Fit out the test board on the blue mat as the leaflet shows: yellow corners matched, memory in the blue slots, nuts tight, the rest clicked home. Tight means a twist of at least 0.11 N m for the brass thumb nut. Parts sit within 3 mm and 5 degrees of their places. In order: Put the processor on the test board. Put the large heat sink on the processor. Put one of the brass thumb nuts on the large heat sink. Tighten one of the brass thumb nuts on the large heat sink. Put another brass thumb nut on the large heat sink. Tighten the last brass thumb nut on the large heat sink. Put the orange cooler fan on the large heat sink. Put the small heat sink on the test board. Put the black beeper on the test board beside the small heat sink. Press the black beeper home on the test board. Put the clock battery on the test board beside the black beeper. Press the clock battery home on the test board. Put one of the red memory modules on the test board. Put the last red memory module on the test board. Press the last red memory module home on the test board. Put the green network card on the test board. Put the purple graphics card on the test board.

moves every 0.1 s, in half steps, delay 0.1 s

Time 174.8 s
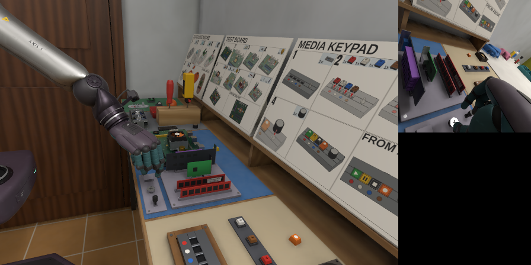C522 R474579369515599497587486452013t515527624i515566625m506544574r490540566l479539560e366482381

R522514436500520515500
R511516469500510506500
hold
hold
hold
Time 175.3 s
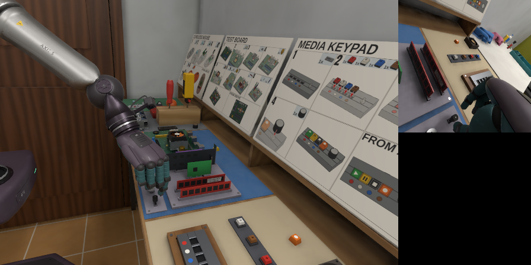C522 R477581358506600496581493442013t515527624i515567625m507544574r490540566l479539560e376484386

R500510500
R500520500
R500530500
R501532497
R499526498498500501500
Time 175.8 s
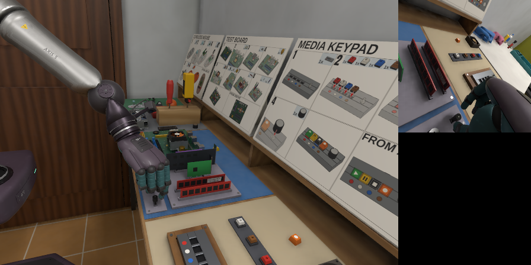C522 R478584359506600496581492442013t515527624i515566625m507544574r490540566l479539560e378484387

R499516498
hold
hold
hold
Rt500505500i500495500
hold
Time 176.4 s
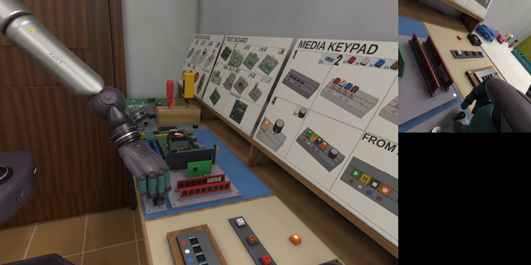C522 R478587358506600495581492442012t515528624i515566625m507544574r490540566l479539560e381485389

Ri500495500
Rt500504500i500495500
Rt500504500i501495500
Rt500504500i501494500
Rt500502499i500497499
